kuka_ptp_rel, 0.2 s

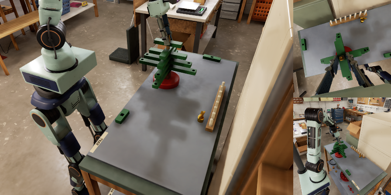R joints -37 13 7 109 -19 46 55, 430 295 256, 32 1 -95, 1 -100 0, 29. Torso joints 438. Base. Camera 745 -622 707, -32 70 -64, 91 41 -1

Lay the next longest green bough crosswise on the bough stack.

PTP_REL {A1 -0.28, A2 0.94, A3 -0.23, A4 1.28, A5 -0.92, A6 -2.08, A7 1.18}
GRIP(21.2)
